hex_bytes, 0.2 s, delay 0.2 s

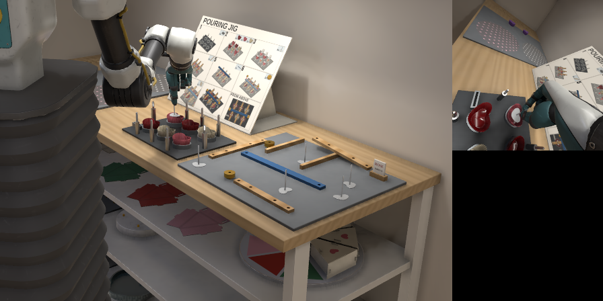R -143 561 1749, 0 100 4, -17 -4 98, 0, tips 15 39 124, 16 54 126, 6 44 70, -10 41 63, -21 39 57. Base. Camera 1447, 1 38 92, 100 -1 0

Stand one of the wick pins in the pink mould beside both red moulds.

8037F88827D180D7C6FFF800800800800800800800800800800800800800800800800800800
